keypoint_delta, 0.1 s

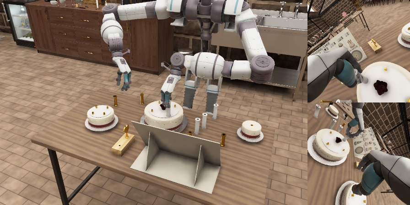R -204 753 1494, -22 96 -16, 56 -1 -83, 62, tips 21 17 153, 30 98 154, 6 99 155. L 70 806 1360, 0 100 0, 41 0 91, 11, tips 21 -40 153, 30 -68 154, 6 -75 154. Base. Camera 1750, -1 51 86, 100 1 0

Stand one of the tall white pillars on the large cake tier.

R500501500497499503502499496t500500500i500500500 L500500500495501490504501509t500500500i500500500 B500500500
